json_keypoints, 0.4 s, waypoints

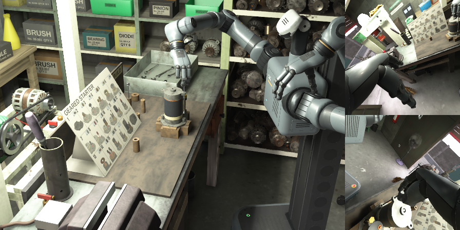R 491 -81 1056, 1 7 -100, -13 99 7, 5, tips 17 38 123, 25 59 124, 6 59 124, -14 43 56. L 208 422 1249, 0 1 -100, -100 0 0, 96, tips 17 13 122, 29 -106 123, 6 -107 125, -18 -107 121. Base. Camera 675 1584 1848, -7 -87 -49, -100 8 -1
{"right": {"points": [490.2, -89.7, 1175.6, 492.8, -93.6, 1055.0, 489.6, -69.3, 1056.7], "thumb": [17.1, 37.6, 123.2], "index": [24.6, 58.6, 124.3], "middle": [5.6, 58.8, 124.4], "ring": [-13.5, 42.6, 56.2]}, "left": {"points": [208.0, 420.9, 1369.1, 149.6, 421.7, 1249.4, 265.6, 421.7, 1248.9], "thumb": [16.9, 12.7, 122.0], "index": [29.1, -106.0, 123.5], "middle": [5.6, -106.9, 124.6], "ring": [-18.0, -107.0, 121.0]}, "base": [0.0, 0.0, 0.000]}

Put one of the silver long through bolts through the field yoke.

{"right": {"points": [490.8, -89.4, 1163.7, 493.2, -91.0, 1043.3, 490.5, -71.3, 1044.7], "thumb": [18.8, 51.6, 118.5], "index": [23.5, 51.5, 121.6], "middle": [5.6, 51.1, 121.3], "ring": [-13.4, 42.7, 56.1]}, "left": {"points": [208.1, 420.9, 1369.1, 149.6, 421.7, 1249.4, 265.6, 421.7, 1248.9]}}
